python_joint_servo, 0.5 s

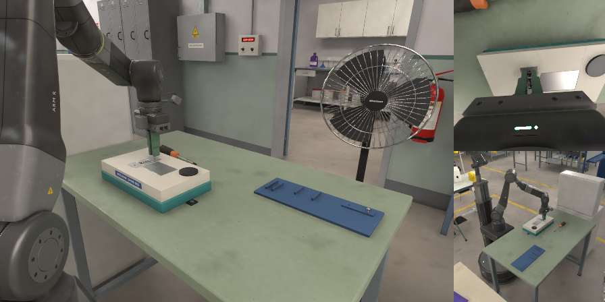R joints -39 29 84 0 67 -142, 473 249 84, -1 0 -100, 1 -100 0, 8. Torso joints 319. Base. Camera 20 -451 371, 70 63 -33, 67 -74 1
arm.servo_j([-0.675, 0.514, 1.467, 0.005, 1.165, -2.480])
arm.gripper.move(0.008)
torso.move(0.319)
base.move(0.000, 0.000, 0.000)

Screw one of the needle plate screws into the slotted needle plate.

arm.servo_j([-0.678, 0.521, 1.479, -0.001, 1.140, -2.475])
arm.gripper.move(0.000)
